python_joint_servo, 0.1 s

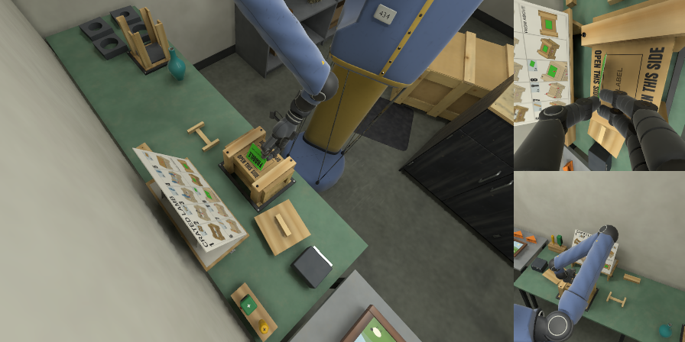R joints 109 26 -134 131 -72 -38 36, 673 -220 248, 52 -23 -82, -76 32 -57, 0, tips 0 -9 175, 15 9 177, -15 7 178. Torso joints 868. Base. Camera 1121 -85 1059, -40 -15 -90, -47 88 6
arm.servo_j([1.910, 0.452, -2.342, 2.281, -1.257, -0.657, 0.630])
arm.gripper.move(0.000)
arm.move_thumb(0.000, -0.009, 0.175)
arm.move_index(0.015, 0.009, 0.177)
arm.move_middle(-0.015, 0.007, 0.178)
torso.move(0.868)
base.move(0.000, 0.000, 0.000)

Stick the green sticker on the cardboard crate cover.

arm.servo_j([1.892, 0.479, -2.327, 2.265, -1.221, -0.621, 0.570])
arm.move_thumb(0.000, 0.009, 0.166)
arm.move_index(0.015, -0.007, 0.169)
arm.move_middle(-0.015, -0.009, 0.170)
